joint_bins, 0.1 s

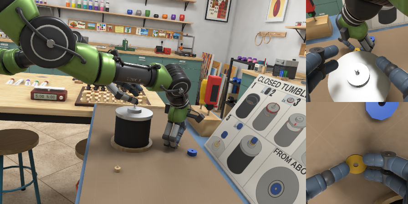R joints -13 37 46 27 -51 135, 709 -41 11, 1 0 -100, -69 -72 -1, 17, tips 0 -18 130, 12 16 132, -12 15 132. L joints -23 -5 114 35 -58 61, 565 -21 170, 87 -18 -47, -30 -93 -20, 53, tips 0 36 146, 12 -34 147, -12 -34 146. Torso joints 670. Camera 385 -754 354, 30 92 -26, 95 -28 11

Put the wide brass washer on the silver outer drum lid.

128 126 135 126 124 131 3 128 130 127 128 127 128 128 127 128 130 121 134 136 122 125 173 128 135 129 128 121 128 128 122 128 128
